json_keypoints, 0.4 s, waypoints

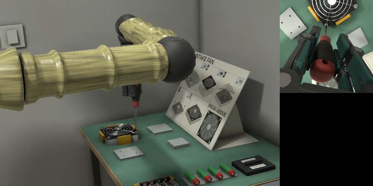R 766 129 197, 0 0 -100, 92 39 0, 31. Base. Camera -109 -1119 631, 57 78 -28, 80 -60 -6
{"arm": {"points": [766.2, 128.4, 317.5, 742.8, 118.9, 197.5, 789.7, 138.4, 197.5]}, "base": [0.0, 0.0, 0.000]}

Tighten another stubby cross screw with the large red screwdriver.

{"arm": {"points": [765.0, 125.5, 323.5, 759.3, 117.9, 203.4, 770.2, 134.7, 203.5]}}
